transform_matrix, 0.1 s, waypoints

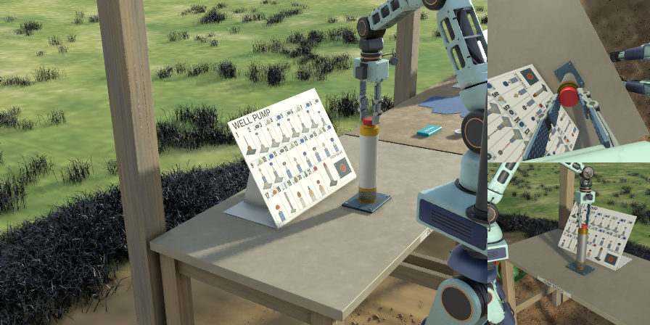R 543 -75 1099, 1 -2 -100, -100 -7 -1, 41. Base. Camera -872 1195 1656, 81 -46 -35, -51 -86 -4
matrix: 0.070 -0.998 0.008 0.543 -0.997 -0.070 -0.018 -0.075 0.019 -0.007 -1.000 1.099; gripper: 0.041
base: 0.000 0.000 0.000

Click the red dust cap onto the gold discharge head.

matrix: 0.079 -0.997 -0.006 0.543 -0.997 -0.078 -0.008 -0.075 0.007 0.006 -1.000 1.101; gripper: 0.066
base: 0.000 0.001 0.000
